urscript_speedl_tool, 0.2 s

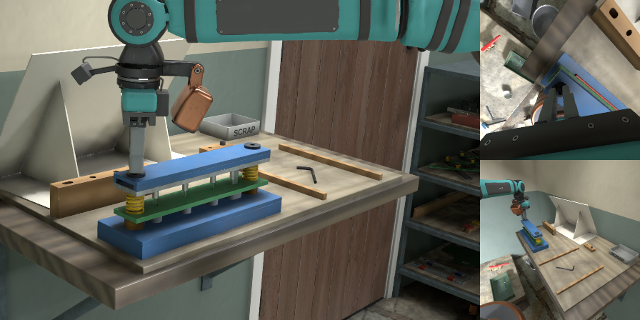R -135 346 1082, 0 100 0, -18 0 98, 13. Base. Camera 493, 2 29 96, 100 -7 0

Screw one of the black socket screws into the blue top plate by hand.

speedl(in_tool([0.000, 0.000, 0.000, 0.00, 0.00, 0.00]), a=5)
rq_move(193)
set_base([0.000, 0.000, 0.00])
